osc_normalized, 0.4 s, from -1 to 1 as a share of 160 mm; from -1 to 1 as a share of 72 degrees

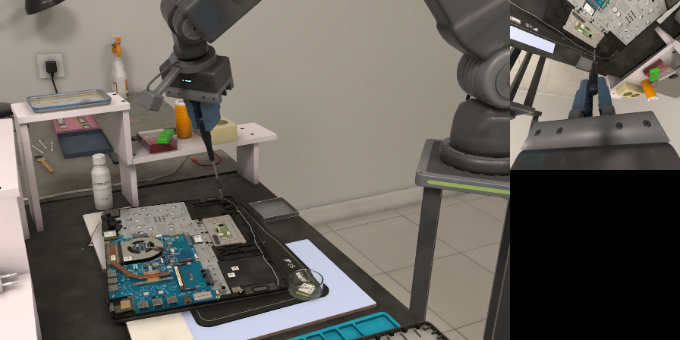R 428 130 233, 1 -34 -94, 100 -6 3, 13. Camera 42 901 477, 34 -87 -36, -93 -36 0

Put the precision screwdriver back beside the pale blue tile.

[-0.539, -0.239, -0.122, -0.053, 0.109, 0.288, 0.86]
